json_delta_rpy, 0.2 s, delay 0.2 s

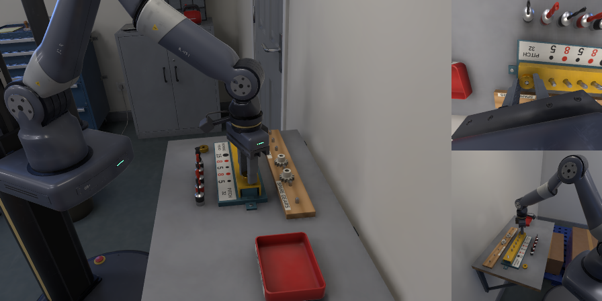R 556 105 67, 0 0 -100, -79 62 0, 29. Base. Camera 815 -479 502, -41 76 -50, 90 44 -7

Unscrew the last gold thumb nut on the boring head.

{"arm": {"rotation": {"roll": 0.3, "pitch": -0.1, "yaw": 23.9}, "grip": 0.00}}
